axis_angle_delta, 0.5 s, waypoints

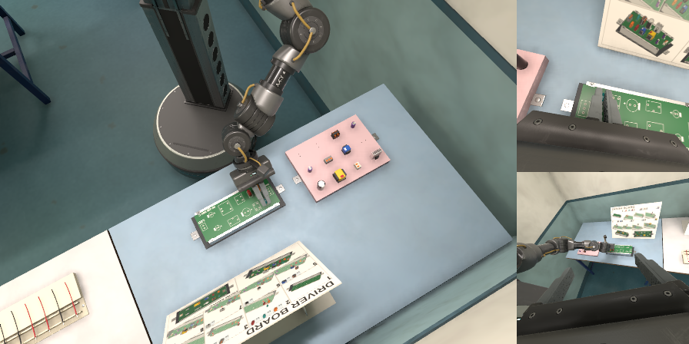R 333 48 613, 28 78 -56, 92 -39 -9, 110. L 522 503 56, 47 45 -76, 69 -72 0, 5. Camera 787 626 1037, -33 -16 -93, -26 96 -7

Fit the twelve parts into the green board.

right position: 0.0 0.0 0.0; rotation: -0.01 0.00 -1.00 0.1
left position: 0.0 0.0 0.0; gripper: 2.0
